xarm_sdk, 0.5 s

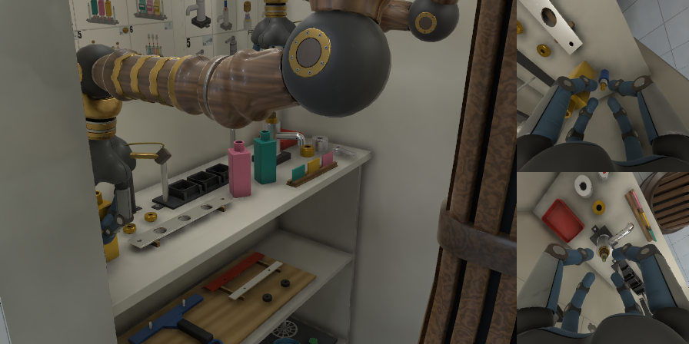R 612 -245 1075, 0 -1 -100, -15 99 -1, 54, tips 0 -37 179, 37 0 178, 0 37 178, -37 0 179. L 477 427 942, 15 8 -99, -97 -20 -16, 35, tips 0 27 179, 27 0 179, 0 -27 179, -27 0 179. Base. Camera -252 820 1354, 61 -70 -37, -75 -66 -1
right.set_servo_cartesian([612.0, -244.5, 1075.0, -179.4, 0.1, -171.2])
right.set_gripper_position(236)
right.move_thumb(0.0, -36.8, 178.9)
right.move_index(37.0, -0.1, 178.4)
right.move_middle(0.3, 37.0, 178.4)
right.move_ring(-36.8, 0.4, 179.0)
left.set_servo_cartesian([476.5, 426.8, 942.4, -170.7, 2.4, -77.7])
left.set_gripper_position(152)
left.move_thumb(0.0, 27.3, 179.1)
left.move_index(27.2, 0.1, 179.0)
left.move_middle(0.0, -27.2, 179.0)
left.move_ring(-26.8, 0.1, 178.9)
base.move(0.0, 0.0, 0.0)

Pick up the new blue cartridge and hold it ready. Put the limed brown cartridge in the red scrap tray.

right.set_servo_cartesian([617.3, -233.2, 1037.4, -179.7, 0.2, -176.5])
right.set_gripper_position(237)
right.move_index(38.0, -0.1, 178.1)
right.move_middle(0.3, 37.2, 178.5)
right.move_ring(-37.2, 0.4, 178.5)
left.set_servo_cartesian([476.4, 426.7, 942.8, -170.7, 2.4, -77.7])
left.set_gripper_position(151)
left.move_thumb(0.0, 27.4, 179.5)
left.move_index(27.5, 0.0, 179.1)
left.move_middle(0.0, -27.5, 179.1)
left.move_ring(-27.6, 0.0, 179.1)
base.move(0.1, 0.0, 0.0)
